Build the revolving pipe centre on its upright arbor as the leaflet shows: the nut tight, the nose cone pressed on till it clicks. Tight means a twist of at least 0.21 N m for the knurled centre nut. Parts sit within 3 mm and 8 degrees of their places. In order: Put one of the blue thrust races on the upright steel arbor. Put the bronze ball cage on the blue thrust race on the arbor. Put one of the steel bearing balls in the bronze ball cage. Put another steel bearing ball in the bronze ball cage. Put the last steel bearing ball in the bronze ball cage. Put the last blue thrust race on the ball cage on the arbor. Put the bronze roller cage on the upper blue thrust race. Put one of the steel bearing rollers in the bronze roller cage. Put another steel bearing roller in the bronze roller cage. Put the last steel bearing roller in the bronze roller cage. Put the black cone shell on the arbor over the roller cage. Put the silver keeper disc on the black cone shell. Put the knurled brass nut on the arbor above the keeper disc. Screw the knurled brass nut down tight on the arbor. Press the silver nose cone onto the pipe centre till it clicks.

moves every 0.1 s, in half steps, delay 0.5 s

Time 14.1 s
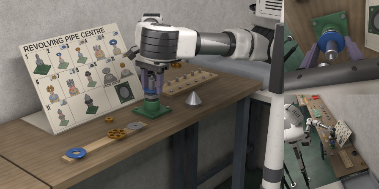C521 R501642627500600499428500569057e504574537

R500500500500500500514
R500500500500500500511
hold
hold
hold
hold
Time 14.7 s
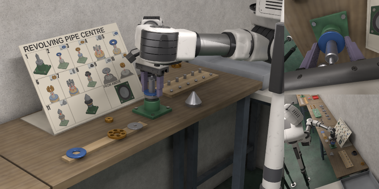C521 R501643627500600499428500569057e503575537

R500484500
R500454500
R497426495
R493406488
R480418466
R460452434
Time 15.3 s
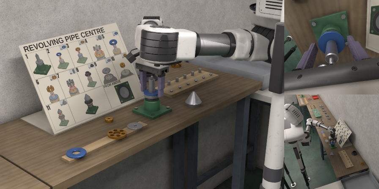C521 R501643627500600499428500569068e504575537

R444488407
R440508397
R442518398
R443526400
R443536402
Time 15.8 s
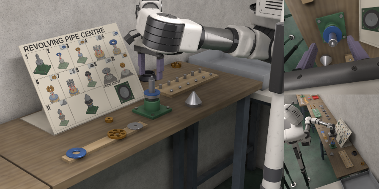C521 R499626624500600500428500570068e507567533

R444548405
R450560416
R459574429
R472578449
R485570471
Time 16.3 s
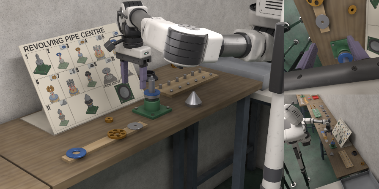C521 R485627599500600500428500570068e519571515

R494548490
R499524498
hold
hold
hold
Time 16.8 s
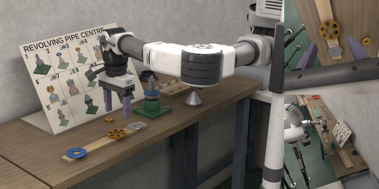C521 R473645578501600500428500570068e527582506

hold
R500514500500500500505
R502528501e498522501
R502536501
R501532502
R500524500
R500512500
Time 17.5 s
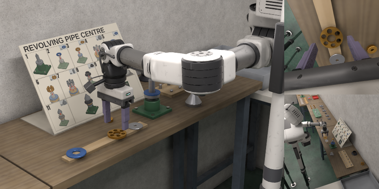C521 R472650578500600500428500569068e527584505

R500504500
R500502500
hold
hold
R500500500500500500479
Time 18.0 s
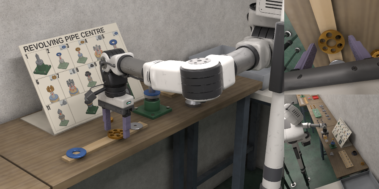C521 R472657578500600500428500569073e527588506

hold
hold
hold
hold
hold
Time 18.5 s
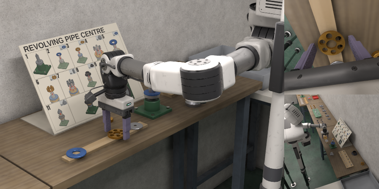C521 R472657578500600500428500569073e527588506

R500494500500500500492
R501470502
R504440507
R513416522
R522406541
R535410563
R544422576
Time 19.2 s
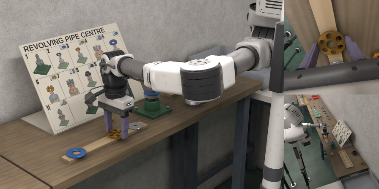C521 R472657578500600500428500569058e527587506

R550438585
R552450592
R555460597
R557468600
R557476600
